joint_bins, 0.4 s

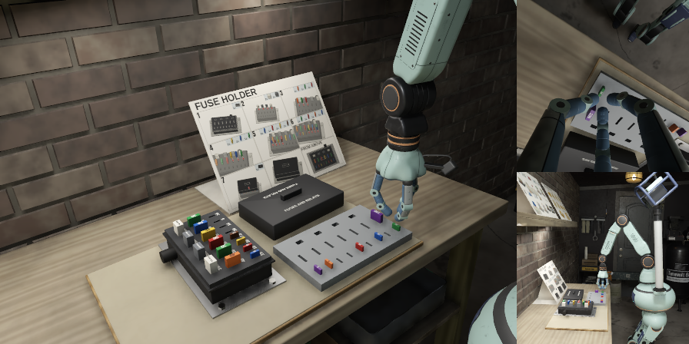R joints 7 23 132 2 19 -104, 347 -42 78, 0 0 -100, -10 100 0, 15, tips 0 -15 146, 13 8 146, -14 8 147. Torso joints 306. Base. Camera -175 546 555, 80 -41 -44, -48 -87 -6

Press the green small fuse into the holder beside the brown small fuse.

129 129 128 128 127 127 27 128 128 128 128 128 128 128 128 128 128 128 128 128
